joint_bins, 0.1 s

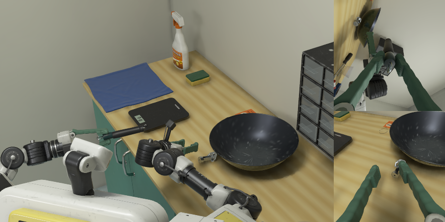R joints 95 8 -68 90 -13 -97 -98, 771 -51 108, 85 -25 -46, -23 -97 10, 40. L joints 54 37 -3 104 -49 14 157, 671 219 173, 54 -84 6, 22 21 95, 21. Torso joints 371. Camera -717 -576 1310, 77 31 -55, 33 -94 -7

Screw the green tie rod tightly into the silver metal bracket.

128 123 131 117 131 125 132 83 128 128 128 128 128 128 128 1 128
